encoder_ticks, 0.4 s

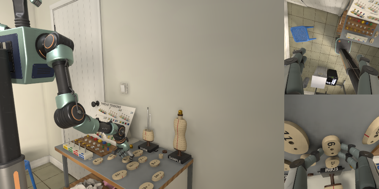R joints -18 21 85 26 -41 -86, 386 -368 20, 43 3 -90, 14 99 10, 38, tips 0 -28 145, 12 29 147, -12 24 146. L joints 13 120 139 -60 77 -48, 314 327 548, 0 0 -100, 0 -100 0, 126, tips 0 75 145, 12 -74 147, -12 -74 147. Torso joints 925. Base. Camera -498 -995 591, 85 50 -16, 50 -87 -2
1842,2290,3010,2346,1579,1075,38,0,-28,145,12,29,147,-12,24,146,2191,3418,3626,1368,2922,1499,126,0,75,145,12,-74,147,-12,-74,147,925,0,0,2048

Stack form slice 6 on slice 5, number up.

1823,2310,3094,2306,1522,1178,23,0,-21,143,12,20,145,-12,21,145,2191,3417,3626,1367,2924,1499,126,0,75,145,12,-74,147,-12,-74,147,925,0,0,2048
